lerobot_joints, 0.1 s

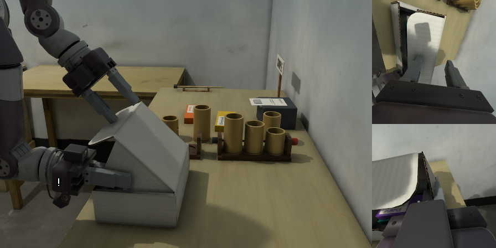R joints -24 34 84 66 23 -86 1, 489 -90 899, 99 2 -13, 2 -100 1, 6. L joints -33 12 36 113 52 -26 -113, 453 27 997, 64 -1 -77, 77 0 64, 55. Torso joints 754. Base. Camera 673 -642 1232, -12 92 -37, 99 12 0
{"right_j1.pos": -24.3, "right_j2.pos": 34.5, "right_j3.pos": 84.2, "right_j4.pos": 65.6, "right_j5.pos": 22.8, "right_j6.pos": -86.5, "right_j7.pos": 1.4, "right_grip.pos": 7, "left_j1.pos": -32.7, "left_j2.pos": 12.0, "left_j3.pos": 35.9, "left_j4.pos": 113.0, "left_j5.pos": 52.0, "left_j6.pos": -25.6, "left_j7.pos": -113.1, "left_grip.pos": 58, "t1.pos": 753.7, "forward.pos": 0.0, "left.pos": 0.0, "turn_left.pos": 0.0}

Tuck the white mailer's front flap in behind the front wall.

{"right_j1.pos": -24.2, "right_j2.pos": 33.8, "right_j3.pos": 83.8, "right_j4.pos": 66.2, "right_j5.pos": 22.7, "right_j6.pos": -85.5, "right_j7.pos": 1.3, "right_grip.pos": 0, "left_j1.pos": -30.8, "left_j2.pos": 16.6, "left_j3.pos": 35.5, "left_j4.pos": 109.3, "left_j5.pos": 51.2, "left_j6.pos": -23.2, "left_j7.pos": -113.8, "left_grip.pos": 60, "t1.pos": 753.6, "forward.pos": -0.1, "left.pos": 0.0, "turn_left.pos": 0.0}
